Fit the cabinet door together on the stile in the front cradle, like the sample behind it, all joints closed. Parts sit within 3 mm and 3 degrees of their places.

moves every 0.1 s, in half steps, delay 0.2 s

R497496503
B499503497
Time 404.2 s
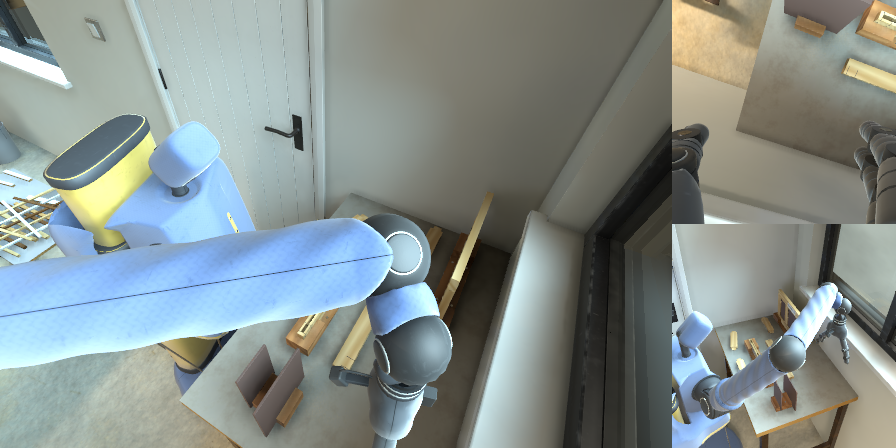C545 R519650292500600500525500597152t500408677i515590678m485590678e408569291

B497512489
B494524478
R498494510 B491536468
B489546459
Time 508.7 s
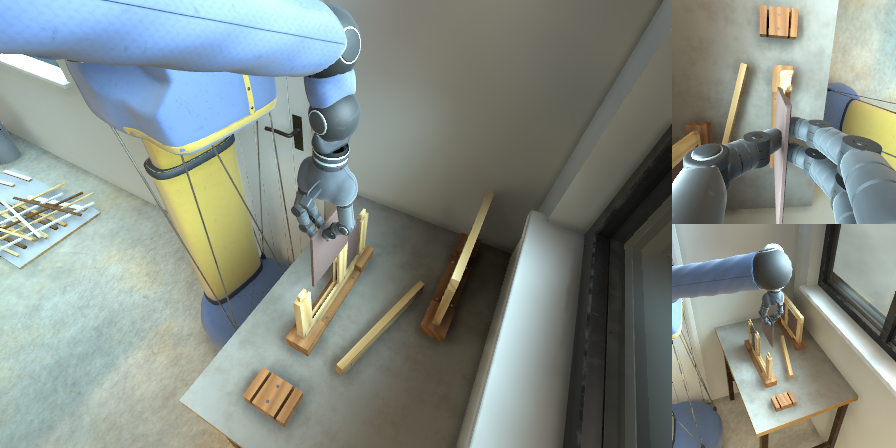C545 R494628374492600505414491551000t500488676i515511678m485511678e415505316

R473522521501498499500
R484534515
R494538508
R501534504
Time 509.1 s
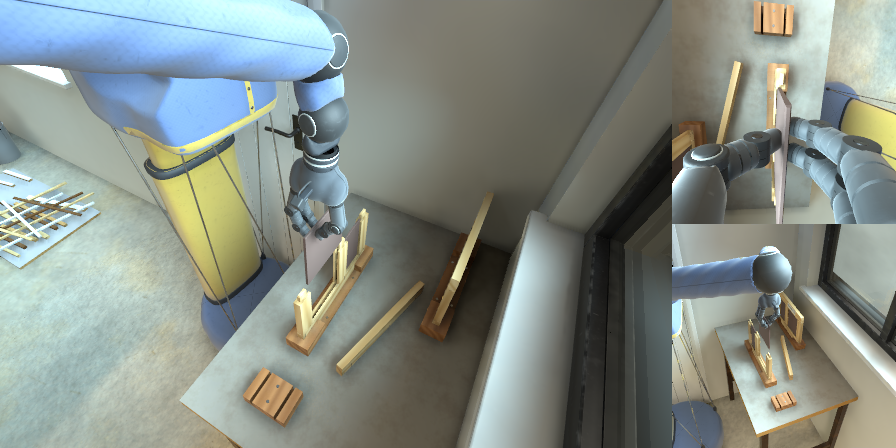C545 R489632377492600505414491550000t500488676i515511678m485511678e413507314

R500526503
R498518504e499510496
R498512504
R498506504
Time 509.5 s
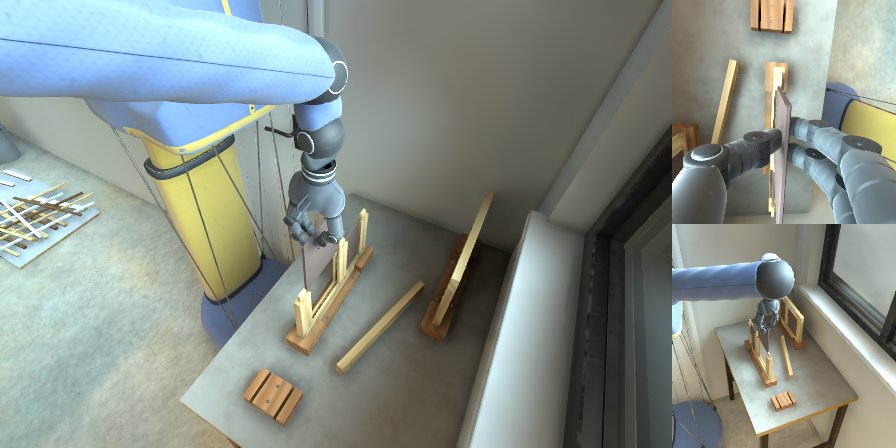C545 R489639377492600505414491550000t500488676i515511678m485511678e415512313

hold
hold
hold
R500514503
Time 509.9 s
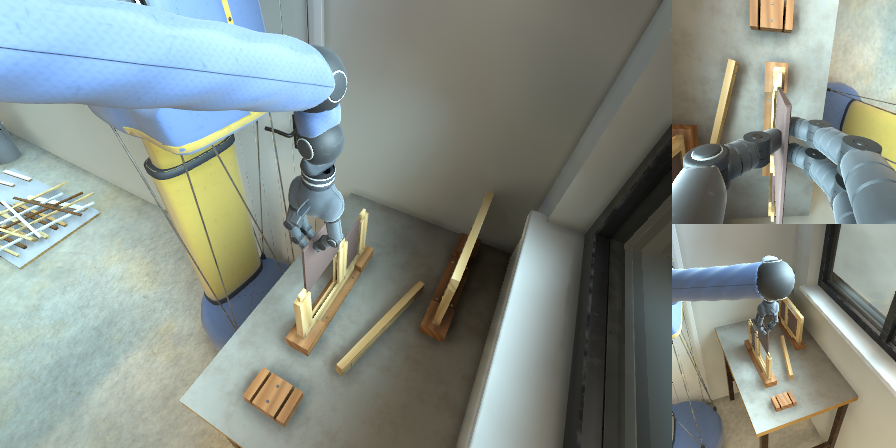C545 R488641377492600505414491550000t500488676i515511678m485511678e416513313

R500534503
R500558503
R500574503
R500584503e517556492
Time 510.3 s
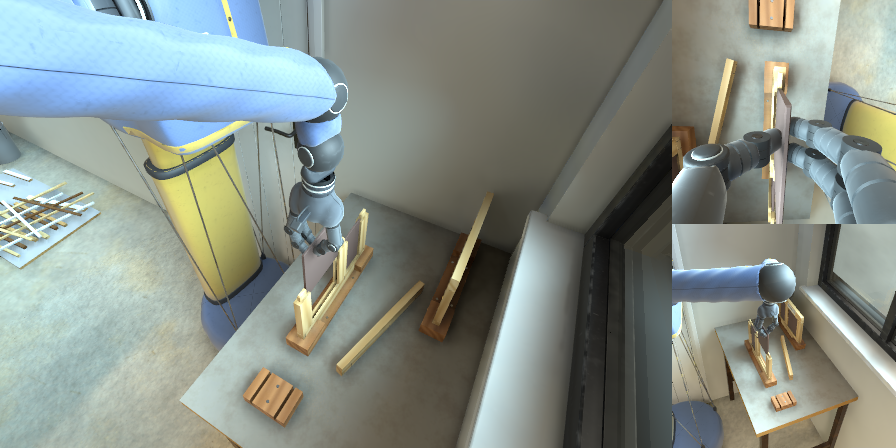C545 R489647377492600505414491550000t500488676i515511678m485511678e417515313

R498584504e520554495
R500582506e517558495
R498580504e516560497
R500566503i500484493
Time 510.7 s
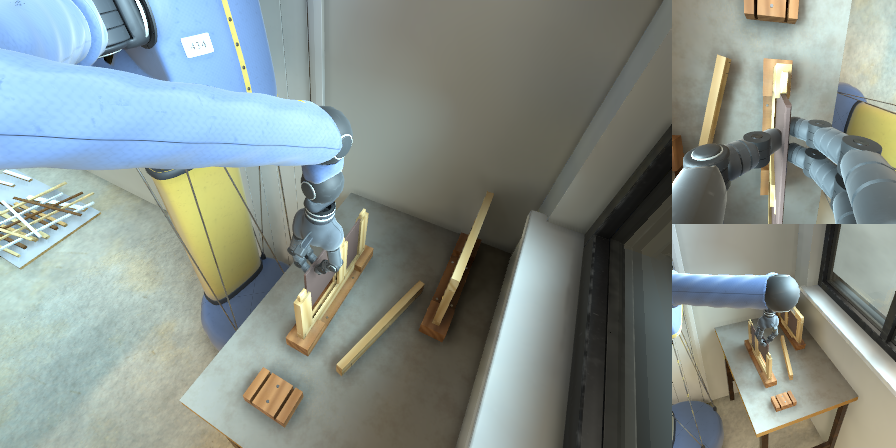C545 R489667377492600505414490550000t500488676i515511678m485511678e424529312

R499548501
R497530503
R500518503
R501506504
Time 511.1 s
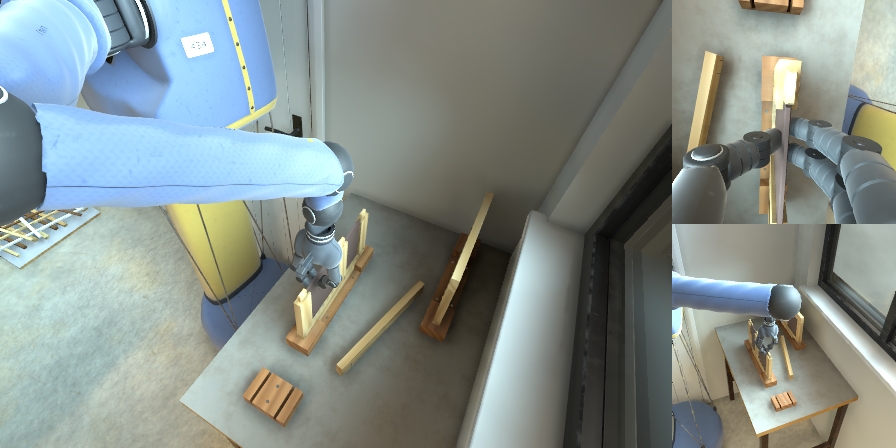C545 R488678377492600505414490550000t500488676i515511678m485511678e426536311

hold
hold
hold
R500498503
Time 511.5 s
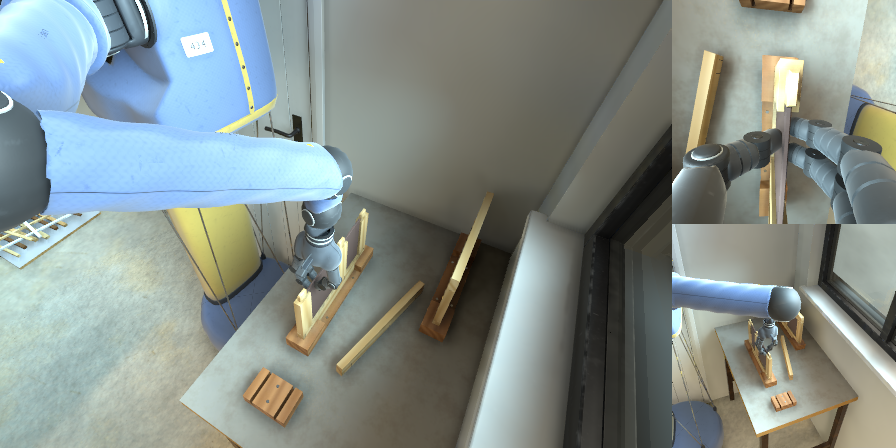C545 R489679377493600505414491550000t500489676i515511678m485511678e426538311

hold
hold
hold
R500496503
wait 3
R498498504t500513494i500489495m500489495
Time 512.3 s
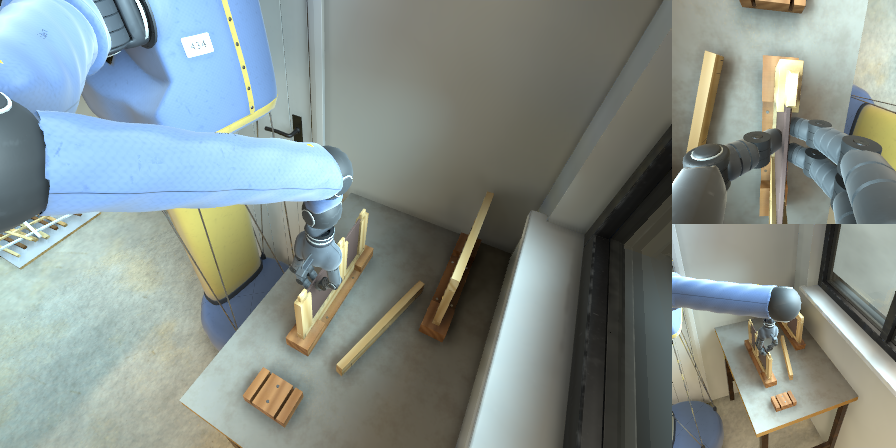C545 R489679377492600505414491550000t500489676i515511678m485511678e426538311

Rt500504499i500497499m500497499
Rt500499500i500501500m500501500
Rt500498500i500502500m500502500
Rt500497500i500503500m500503500
Rt500496500i500504500m500504500
Rt500492500i500507500m500507500
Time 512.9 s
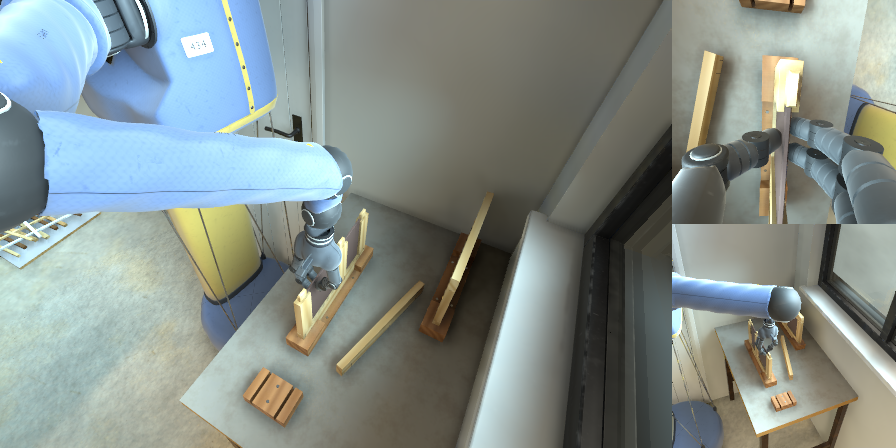C545 R488679377493600505414491550004t500486676i515513678m485513678e426538311

Rt500494500m500505500
Ri500504500
hold
hold
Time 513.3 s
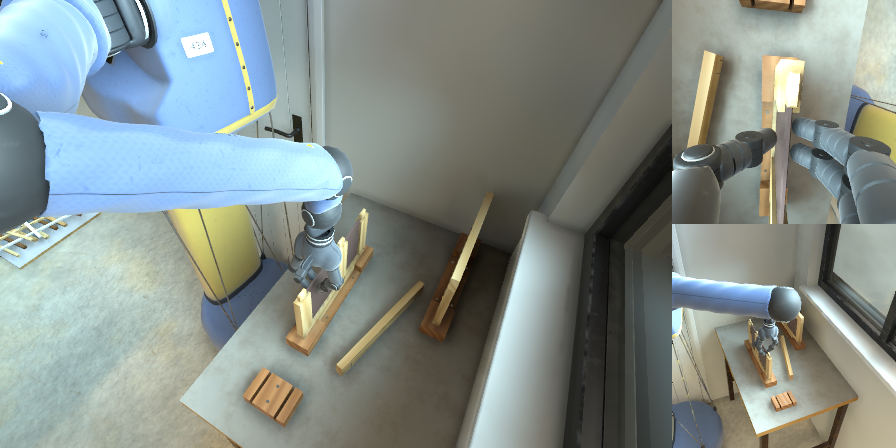C545 R488679377492600505414491550017t500479676i515519678m485519678e426538311

hold
R503476503t500495500i500505500m500505500
R508454503t500486500i500513500m500514500
R531442502500502500500t500486500i500514500m500514500
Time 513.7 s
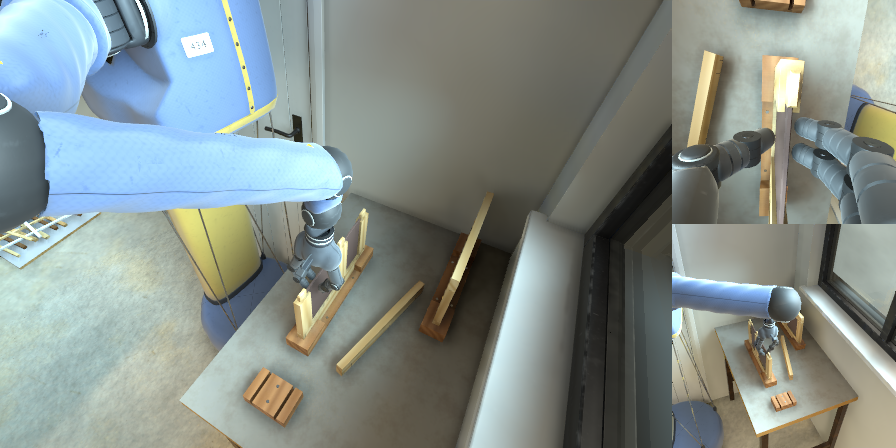C545 R488679377492600505414491550018t500479676i515520678m485520678e426538311

R558450499499504501500
R592476501499508501500e558486526
R614510505497512500500m500502500e583510536
R623538508499514499500e589534539
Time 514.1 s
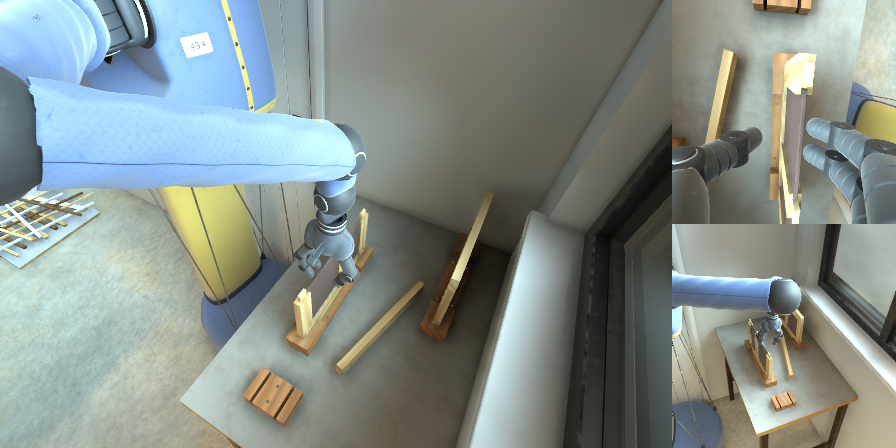C545 R497669377493600505415491552046t500465676i515534678m485533678e428532313

R621554509497514497500e587546540
R613564509497514497500
R610570512497512497500
R604578511496512496500
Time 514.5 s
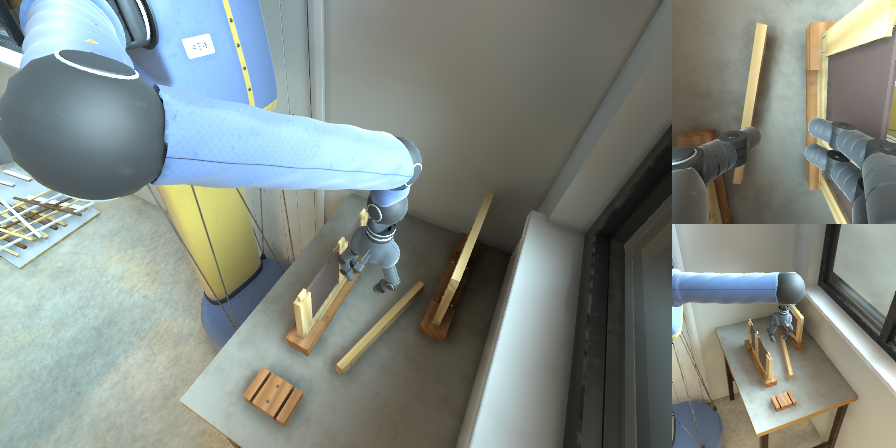C545 R523678377493600505420491560048t500464676i515535678m485534678e446537321

R601586511496512496500
R596590511496510496500
R586590512497510494500e565574557
R558578507497508494500
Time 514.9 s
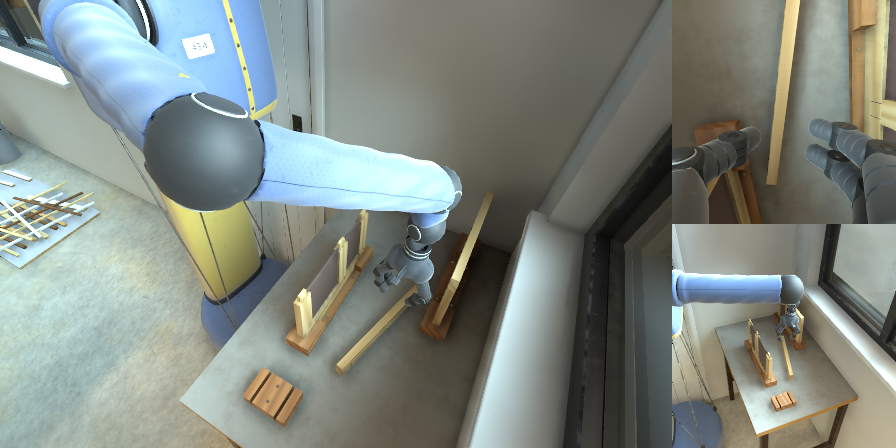C545 R545695379493600505426492567048t500464676i515535678m485534678e464551332

R531560504497506497500
R510534502497504497500
hold
hold
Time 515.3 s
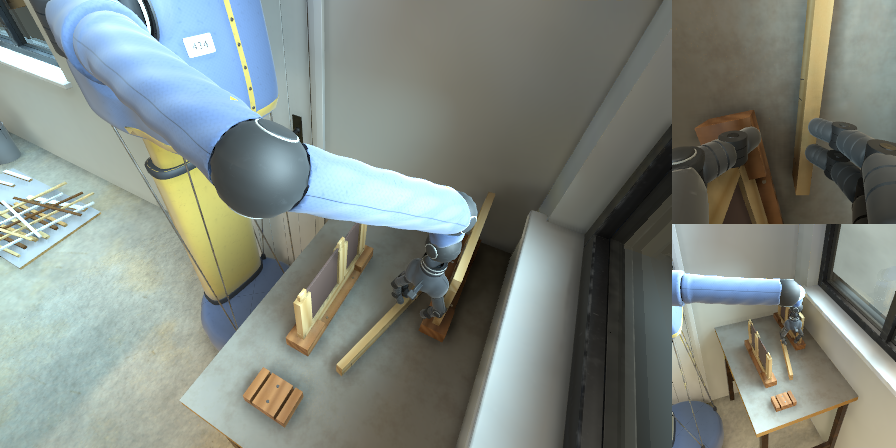C545 R556710380495600504430493571048t500464676i515535678m485534678e475564342

hold
R472500496t500505500i500495500m500495500
R444500489
R426502480i500495500m500495500
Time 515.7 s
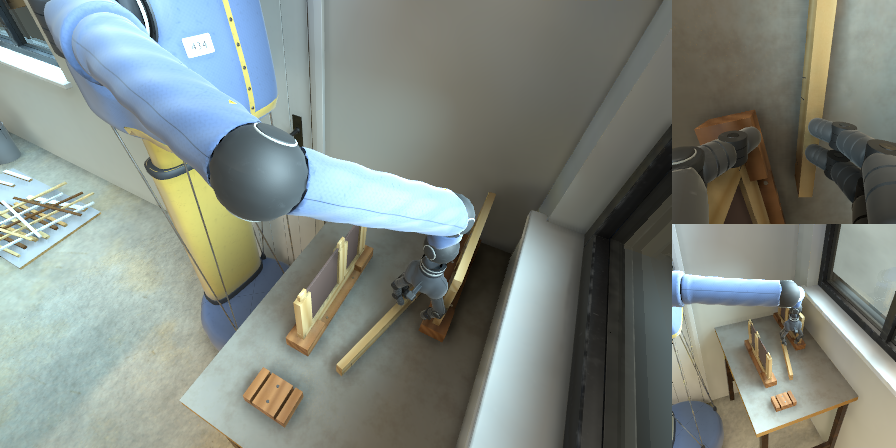C545 R556711380496600504430495571048t500464676i515535678m485534678e475565342

R427502479
R446512484500498500500t500507499i500494499m500494499
R469524493t500502500i500498500m500498500e486510491
R490534501t500500501i500499500m500501500e507522507
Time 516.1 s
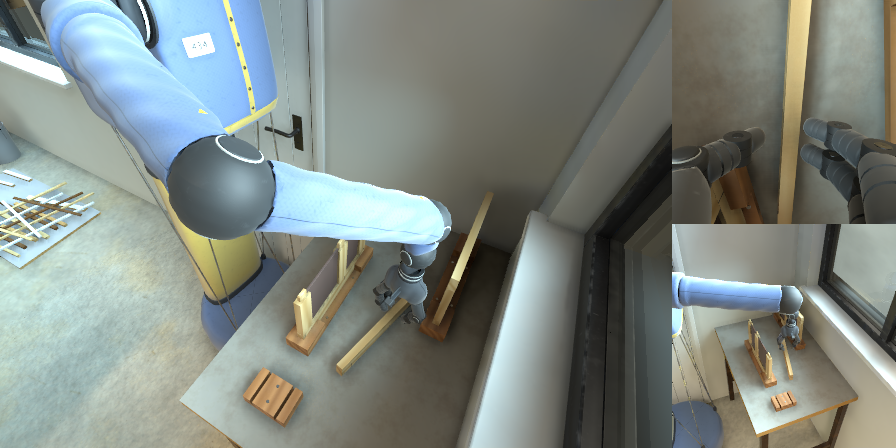C545 R542712376496600503429495571037t500469676i515529678m485529678e465564333

R498538504i500502500m500502500
R498532504t500498500
R499520501i500501500
R499508501
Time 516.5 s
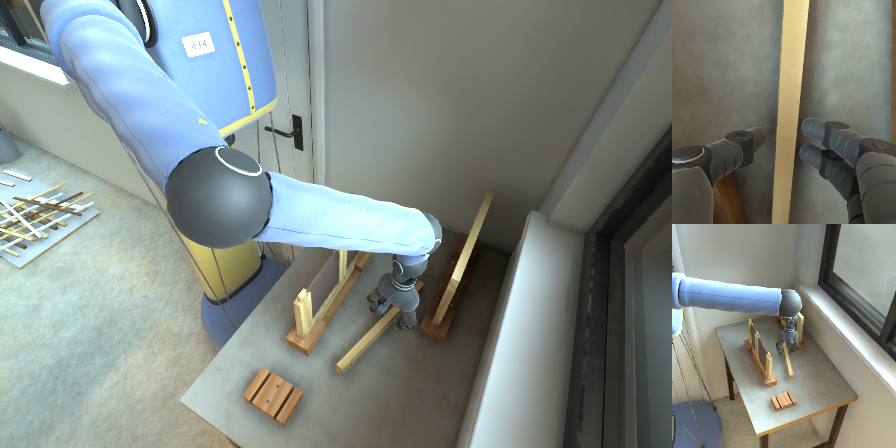C545 R539719375496600504429494570035t500470677i515528678m485528678e464567333

hold
hold
hold
Rt500504500i500496500m500496500
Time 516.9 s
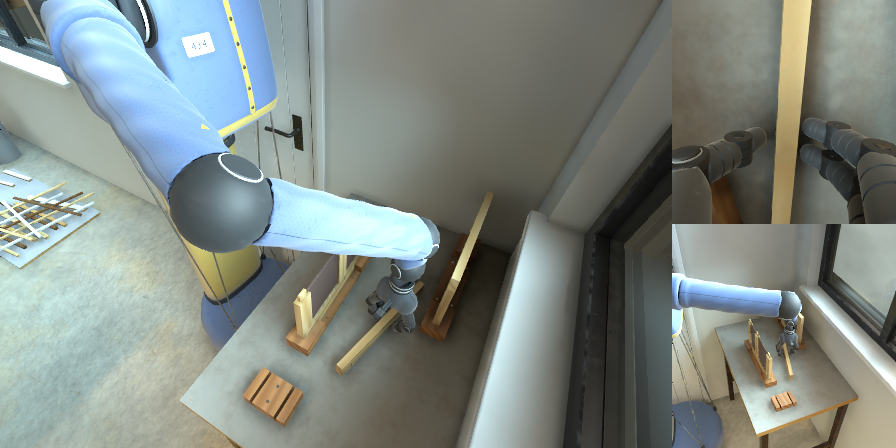C545 R539721375496600504429495570036t500470676i515529678m485528678e464570333

hold
Rt500504500i500496500m500496500
Rt500504500i500496500m500496500
Rt500504500i500496500m500496500
Rt500504500i500496500m500496500
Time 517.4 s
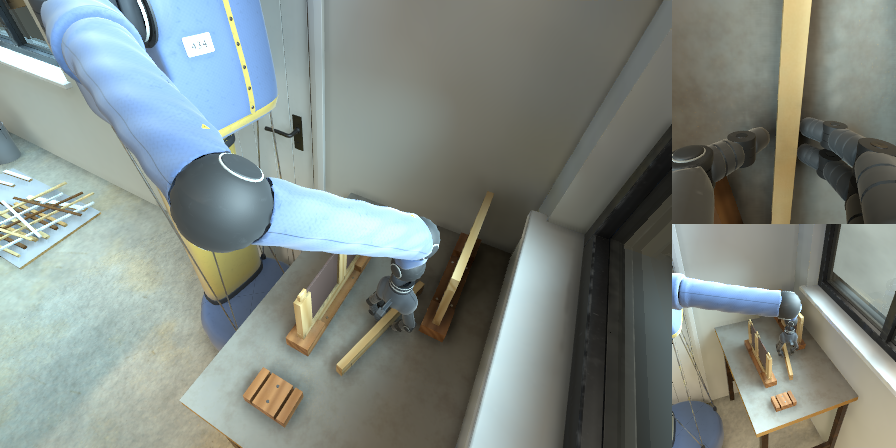C545 R539721375496600504429495570028t500474676i515525678m485525678e464570333

Rt500504500i500496500m500496500
Rt500504500i500496500m500496500
Rt500504500i500495500m500495500
Rt500499500i500500501m500499500
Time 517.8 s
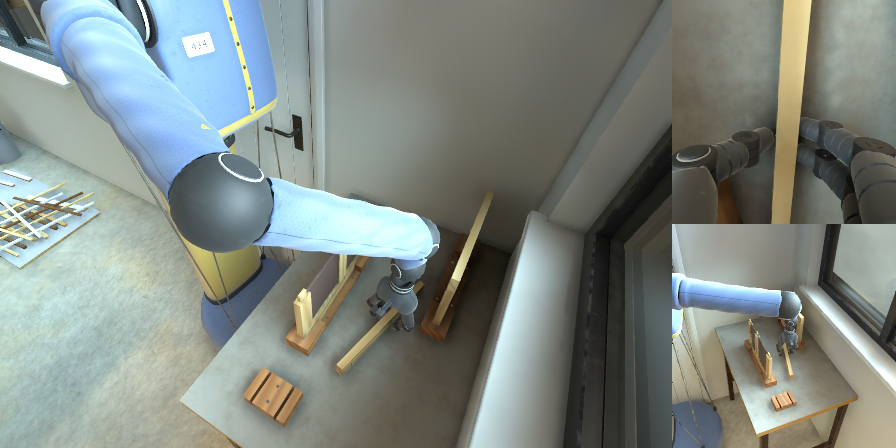C545 R539721375496600504429495570020t500478676i515521678m485521678e464570333

Rt500507497i500495498m500495498
Rt500515493i500489495m500489495
Rt500521491i500484493m500485494
hold
hold
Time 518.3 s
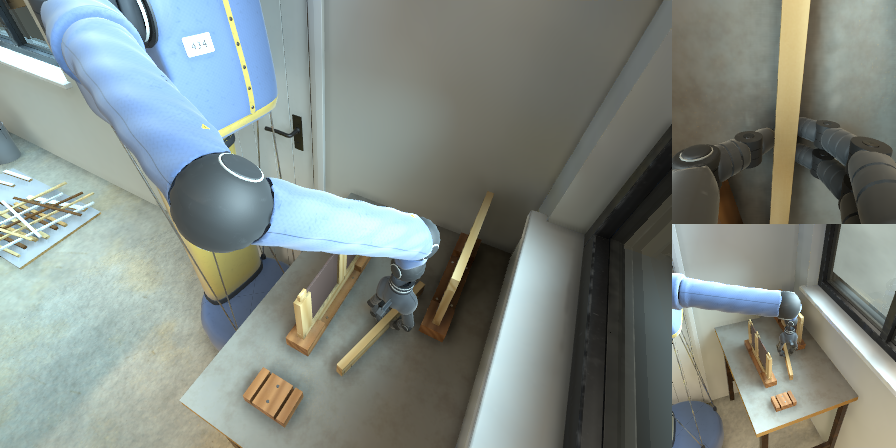C545 R539722375496600504429495570015t500481676i515518678m485518677e464570333

Rm500485494
hold
R499494501
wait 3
R497470505
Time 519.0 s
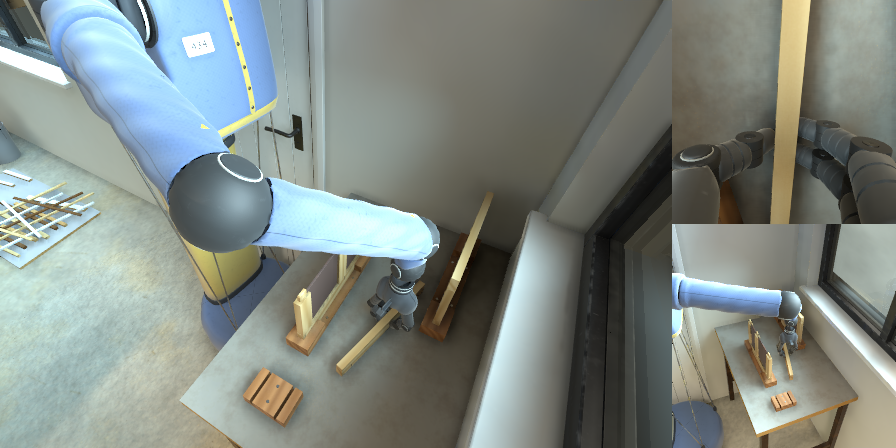C545 R539721375496600504429495570014t500481675i515518677m485518677e464570333

R492440510
R481406520500496500500
R464384535499492501500e481426479
R455374546499488501500e483414481
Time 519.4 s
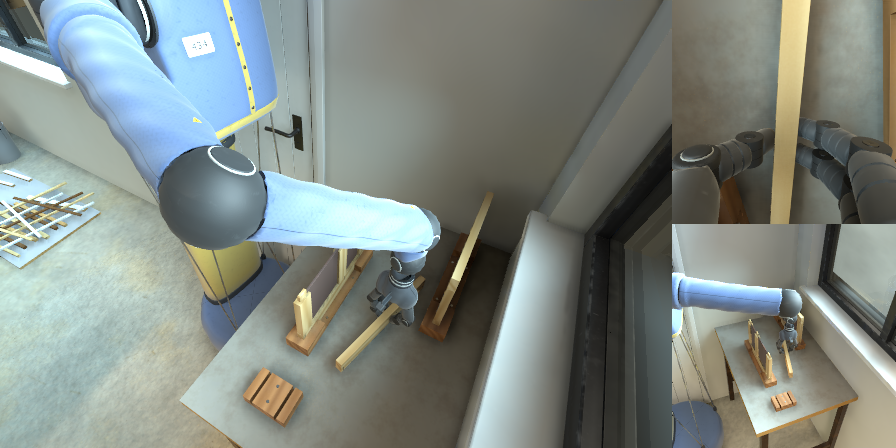C545 R538714376497600504429495570014t500481675i515518677m485518677e463566331

R448374552500488503500
R443378554500488503500
R442382558501488501500e479422492
R437386559500486503500
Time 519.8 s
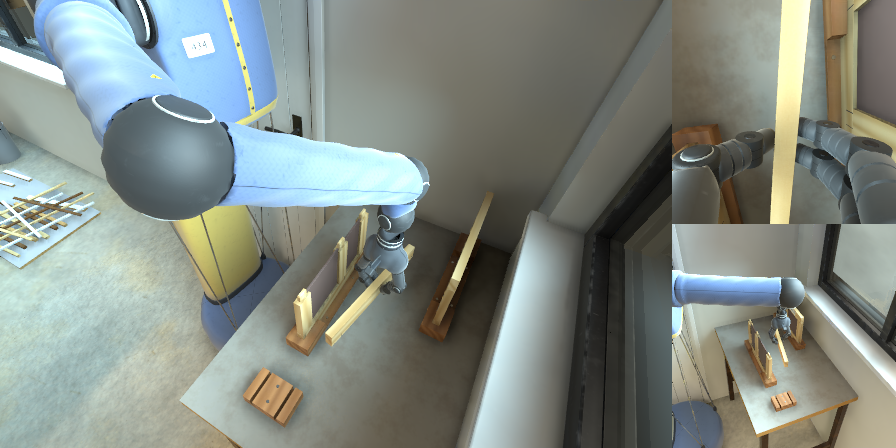C545 R528688385497600503424496564014t500481675i515518677m485518677e457549327

R434388564500486503500
R430396568501484504500
R425402570501484504500e484436503
R427428568500488503500e493450507
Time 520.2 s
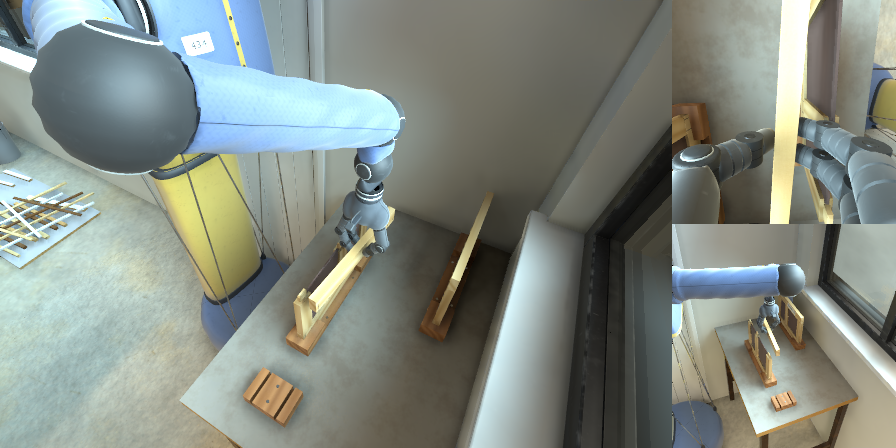C545 R515665397497600502418496556014t500481675i515518677m485518677e453533325

R434458564500492503500e501472507
R455498546e508504503
R475530526e510528499
R491530511e506526497
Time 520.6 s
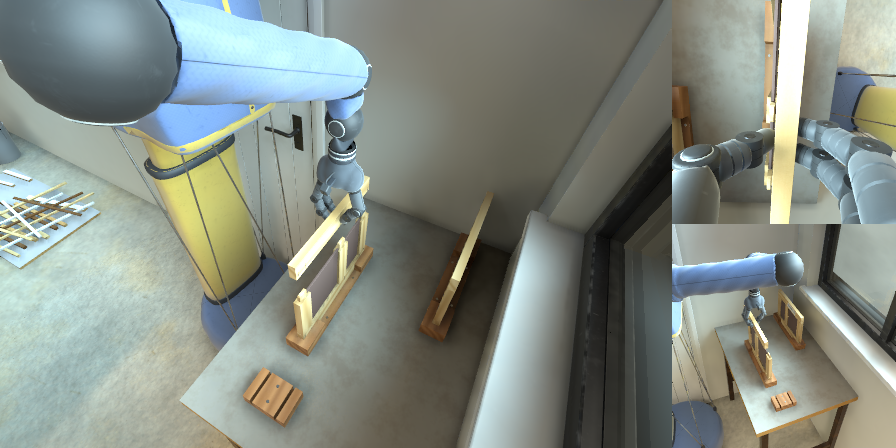C545 R501653410497600502413496550014t500481675i515518677m485518677e451522327

hold
hold
R497496505
hold
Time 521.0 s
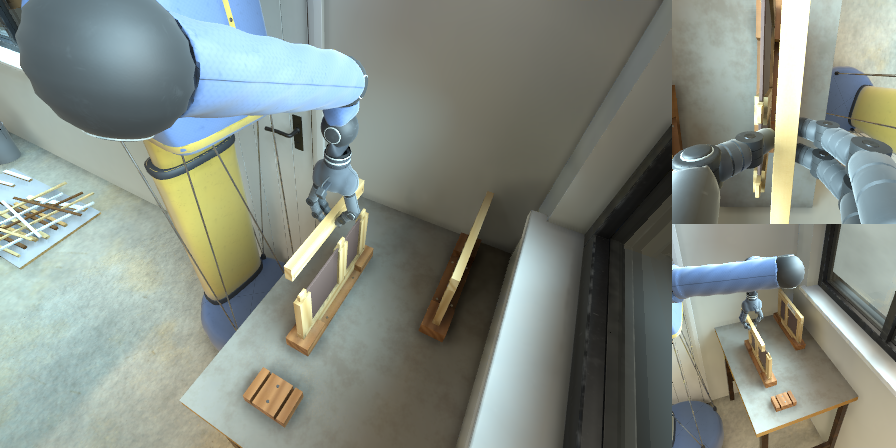C545 R499658412495600502413495550014t500481675i515518677m485518677e453526327

hold
hold
R500500503
hold
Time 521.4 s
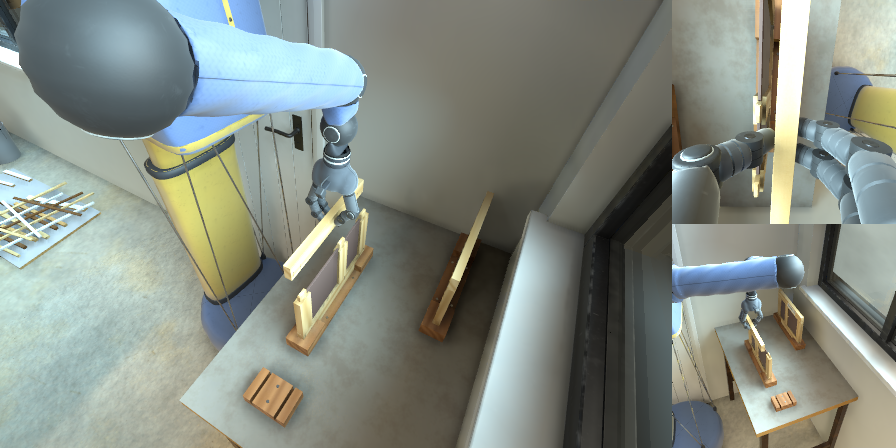C545 R499657412495600502413495550014t500481675i515518677m485518677e453526327

hold
hold
R508500488
R516504473
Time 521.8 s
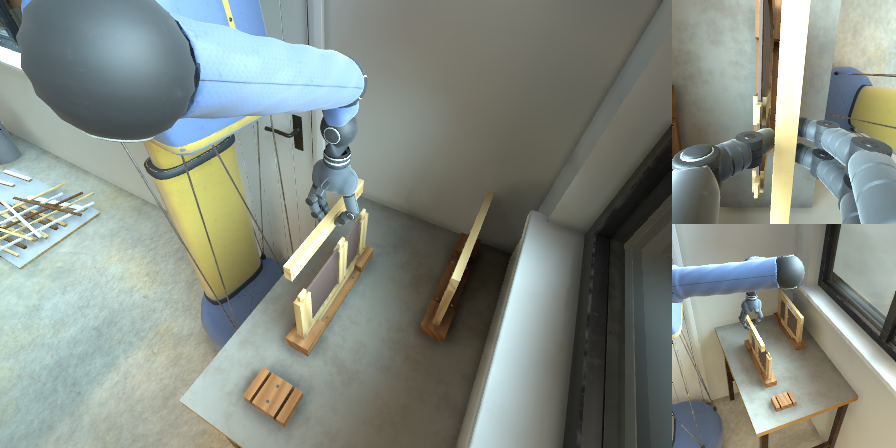C545 R499658412495600502413495550014t500481675i515518677m485518677e453526327

R519508464
R517512466
R514516477
R506516489
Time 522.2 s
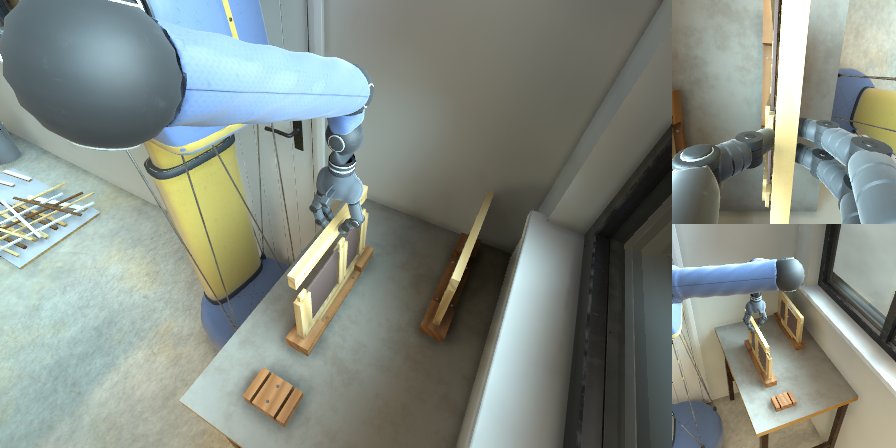C545 R502660406495600502413495550014t500481675i515518677m485518677e451527325

R501514499
R501510501
R501510504
R500510503
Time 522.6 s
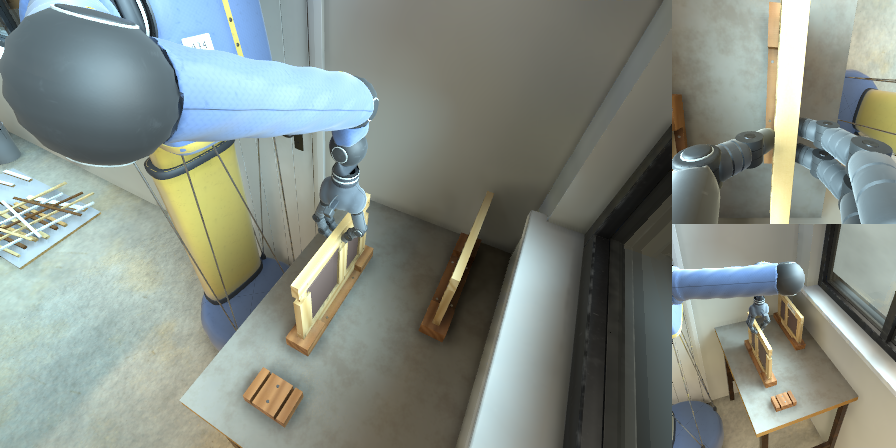C545 R503663403495600502413495550014t500481675i515518677m485518677e450530324

R498510504e503504500
R498506504e501504501
R501502504e500504500
hold
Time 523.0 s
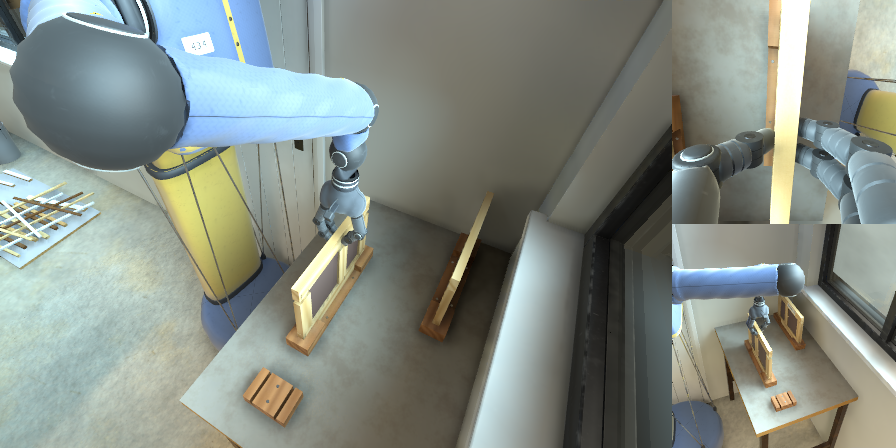C545 R503666403495600502413495550014t500481675i515518677m485518677e451531324

R500496503
hold
hold
R500506503
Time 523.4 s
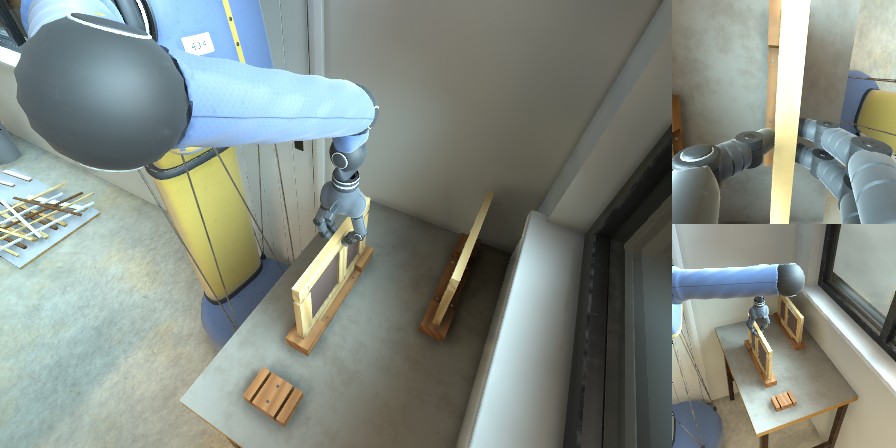C545 R503667403495600502413495550014t500481675i515518677m485518677e451532324

R500514503
R500518503
R499516501
hold
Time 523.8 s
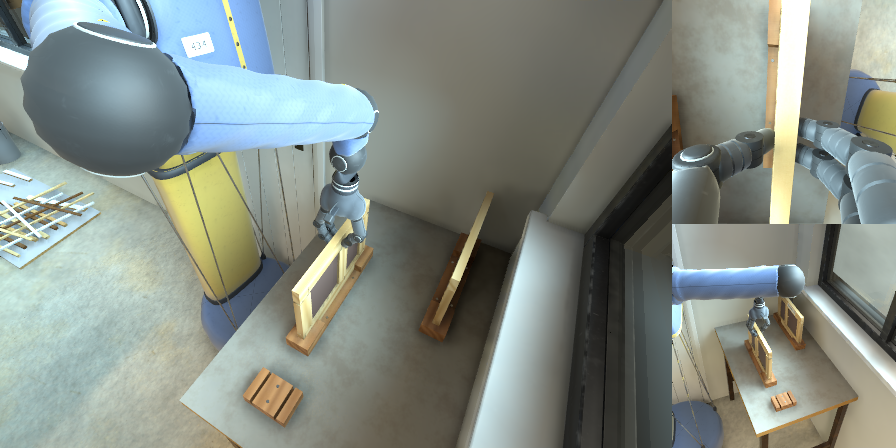C545 R503669403495600502413495550014t500481675i515518677m485518677e451533324

R497504503
hold
hold
R500498503
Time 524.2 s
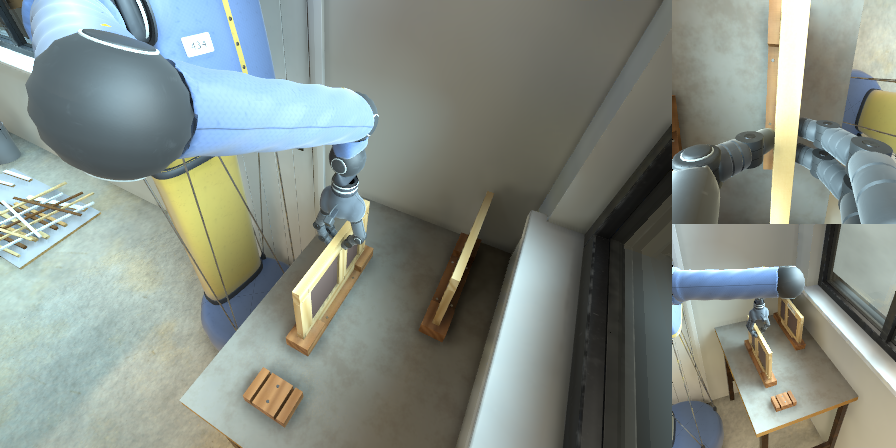C545 R503670403496600502413495550014t500482675i515518677m485518677e451534324

hold
hold
hold
R498496504
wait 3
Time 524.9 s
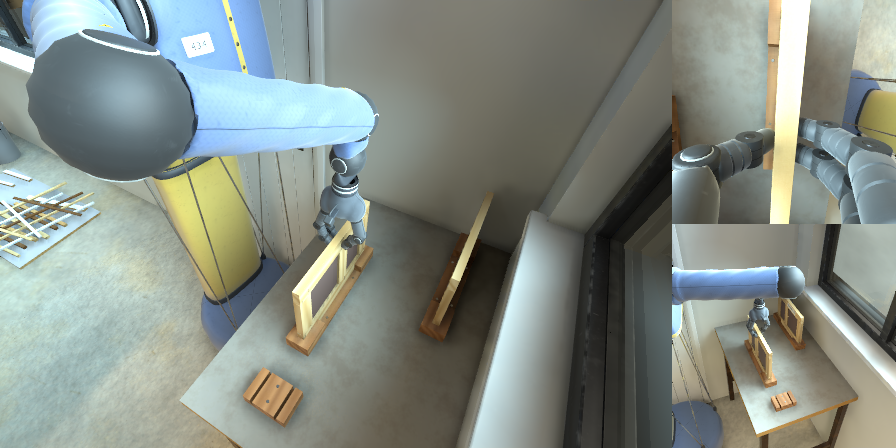C545 R503670403495600502413495550014t500481675i515518677m485518677e452534324

Rt500517493m500486495
R500498503t500508497i500493498m500493498
Rt500499500i500501500m500501500
Rt500498500i500502500m500502500
Rt500498500i500503500m500503500
Rt500497500i500503500m500503500
Rt500494500i500505500m500505500
Ri500505500m500505500
hold
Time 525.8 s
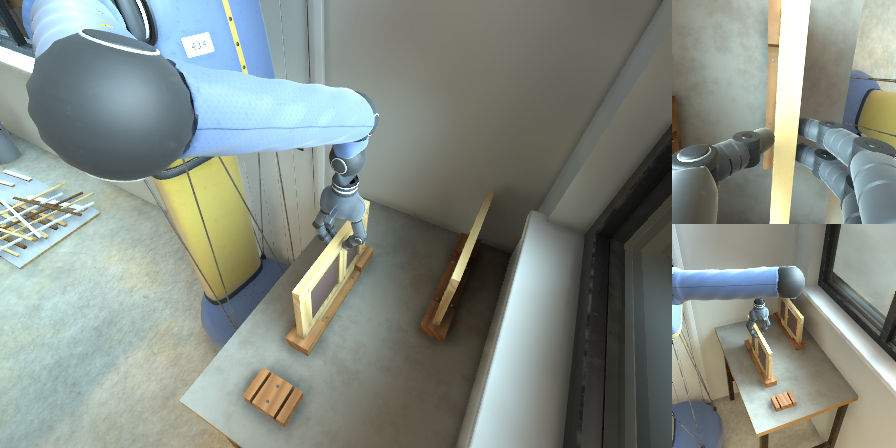C545 R503670403495600502413495550020t500478676i515521678m485521678e452534324

hold
hold
Rt500499501
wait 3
R498476504t500495500i500506501m500506501
R493450507t500487500i500514501m500514501
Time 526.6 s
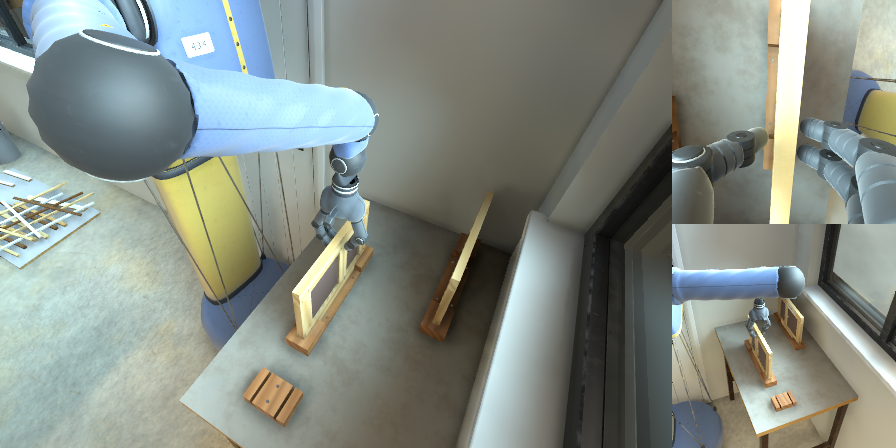C545 R503670403495600502413495550031t500472677i515526678m485526678e452534324

R481414515t500479500i500522500m500522500
R465390524t500481500i500520500m500520500e469424498
R447384534e466416501
R430392544e464424502
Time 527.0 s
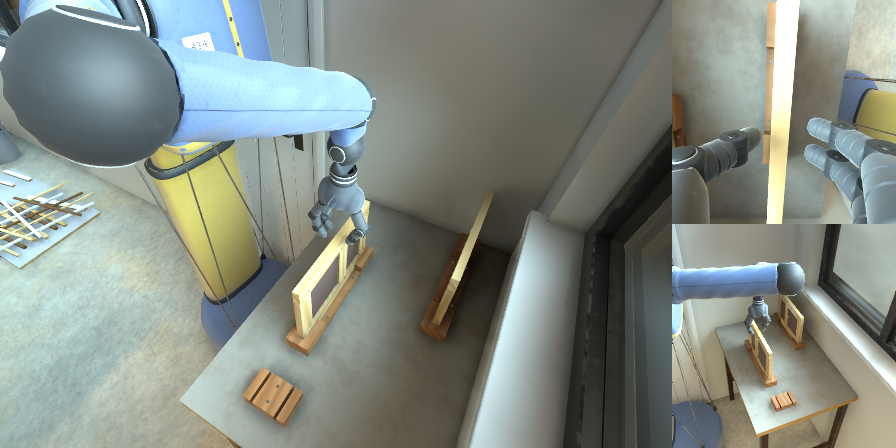C545 R502661404496600502413495550054t500461677i515538679m485537679e449528324

R415410552e467438502
R409424555e473444506
R422444548
R444464537
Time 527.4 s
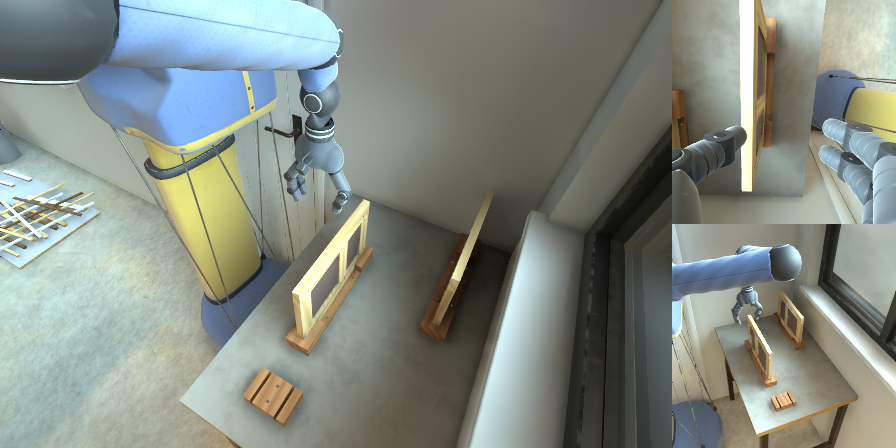C545 R488639412496600501413496550079t500449677i515550678m485550678e442511325

R471484521
R490494509
R498498504
hold
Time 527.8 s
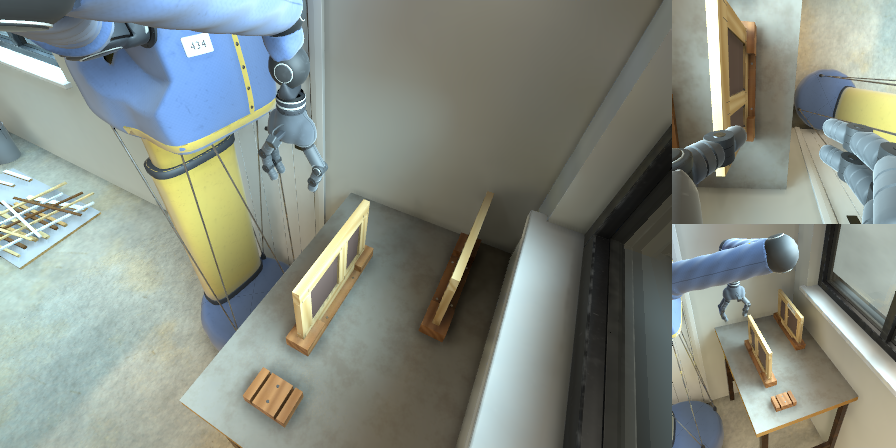C545 R476630419496600501413496550079t500449677i515551678m485550678e441504326

hold
hold
hold
hold
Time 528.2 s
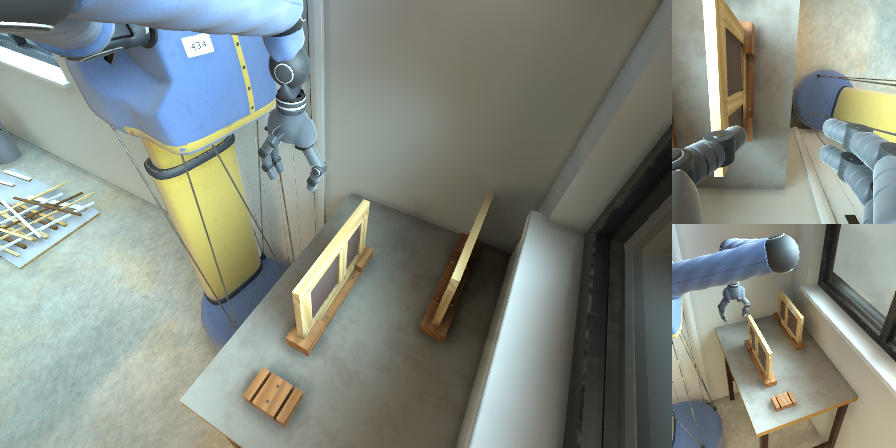C545 R475630419495600502413495550079t500449677i515551678m485550678e440504326

hold
hold
hold
hold
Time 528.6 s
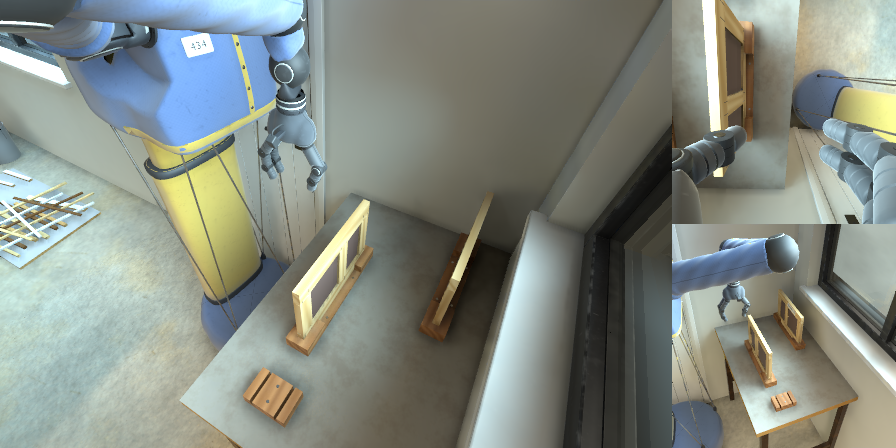C545 R475630419495600502413495550079t500449677i515551678m485550678e440505326

hold
hold
hold
hold
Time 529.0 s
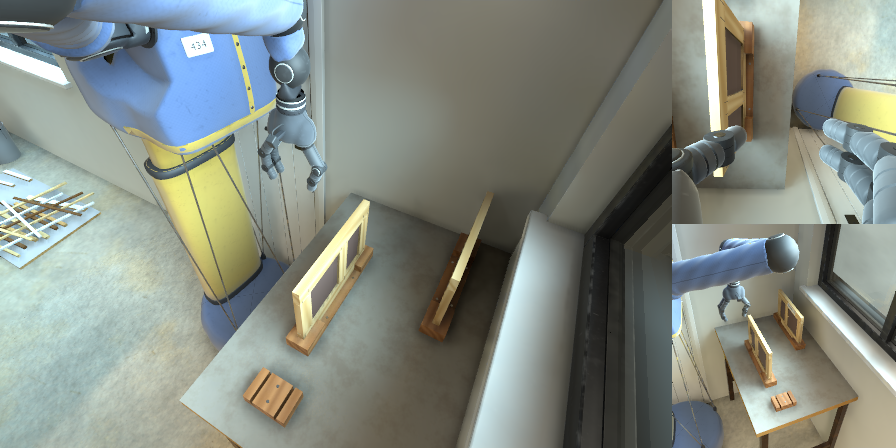C545 R475630419495600502413495550079t500449677i515551678m485550678e440505326

done
